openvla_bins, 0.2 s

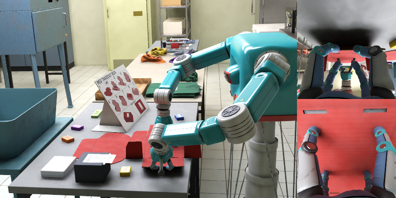R 74 194 1848, 4 96 28, 65 18 -74, 126, tips 0 -73 123, 73 0 123, 0 73 123, -73 0 123. L 53 241 1533, 6 53 84, -72 61 -34, 40, tips 0 27 123, 28 0 123, 0 -27 123, -26 0 123. Base. Camera 714, -4 -96 -28

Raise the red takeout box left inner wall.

128 128 128 128 128 128 237 128 128 128 127 128 129 128 128 128 128 128 128 127 112 132 122 128 128 78 128 128 128 127 128 128 128 128 128 128 128 128 128 128 128
